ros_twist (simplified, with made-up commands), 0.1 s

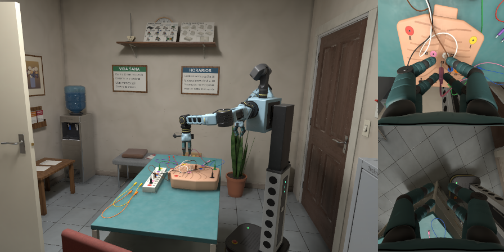R 371 -321 192, -2 -10 -99, -100 0 2, 24, tips 18 -20 131, 19 20 131, -19 20 131, -19 -20 131. L 357 481 209, -4 -5 -100, 56 -83 2, 17, tips 19 17 131, 19 -17 131, -19 -11 131, -19 12 131. Base. Camera -616 1716 693, 60 -77 -19, -79 -62 2

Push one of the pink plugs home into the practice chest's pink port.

right_twist: {linear: {x: 0.002, y: 0.004, z: 0.001}, angular: {x: 0.00, y: 0.00, z: 0.00}}
right_gripper: {position: 0.023}
right_thumb: {thumb_x: 0.000, thumb_y: 0.000, thumb_z: 0.000}
right_index: {index_x: 0.000, index_y: 0.000, index_z: 0.000}
right_middle: {middle_x: 0.000, middle_y: 0.000, middle_z: 0.000}
right_ring: {ring_x: 0.000, ring_y: 0.000, ring_z: 0.000}
left_twist: {linear: {x: -0.022, y: 0.054, z: -0.139}, angular: {x: -0.45, y: 0.69, z: 0.05}}
left_gripper: {position: 0.018}
left_thumb: {thumb_x: 0.000, thumb_y: 0.000, thumb_z: 0.000}
left_index: {index_x: 0.000, index_y: 0.000, index_z: 0.000}
left_middle: {middle_x: 0.000, middle_y: 0.000, middle_z: 0.000}
left_ring: {ring_x: 0.000, ring_y: 0.000, ring_z: 0.000}
cmd_vel: {linear: {x: 0.000, y: 0.000}, angular: {z: 0.00}}
